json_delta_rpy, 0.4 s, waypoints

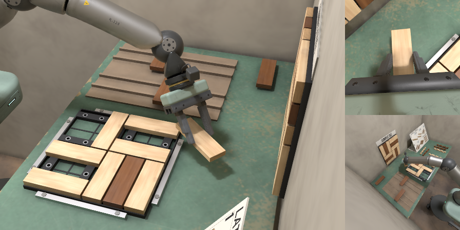R 792 -23 76, 48 -41 -78, -65 -76 -1, 45. Camera 954 -769 765, -23 74 -64, 96 29 -1

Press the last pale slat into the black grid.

{"arm": {"position": {"x": -146.3, "y": 4.0, "z": 0.7}, "rotation": {"roll": -0.2, "pitch": 0.5, "yaw": -21.2}, "grip": 0.32}}
